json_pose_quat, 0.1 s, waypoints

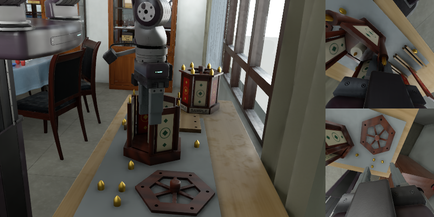R 432 -282 234, 1 0 -100, 44 -90 0, 58. L 381 42 141, 0 0 -100, -51 86 0, 18. Base. Camera 497 -927 471, -5 94 -32, 100 7 4
{"right": {"position": [0.432, -0.282, 0.234], "rotation": [0.001, 0.975, 0.224, 0.004], "gripper": 0.058}, "left": {"position": [0.381, 0.042, 0.141], "rotation": [0.001, 0.265, -0.964, -0.001], "gripper": 0.018}, "base": [0.000, 0.000, 0.000]}

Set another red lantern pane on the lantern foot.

{"left": {"position": [0.381, 0.042, 0.181], "rotation": [0.000, 0.265, -0.964, -0.003]}, "base": [0.001, 0.000, 0.001]}
